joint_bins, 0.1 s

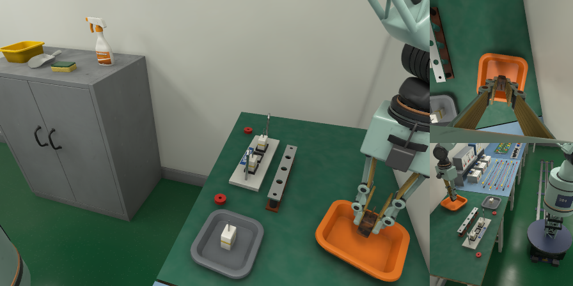R joints 70 54 80 0 47 -48, 351 -862 95, 0 1 -100, -37 -93 -1, 23. Torso joints 148. Base. Camera -114 -667 543, 79 25 -56, 30 -95 0

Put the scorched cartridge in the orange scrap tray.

128 128 128 128 128 128 0 128 128 128 128
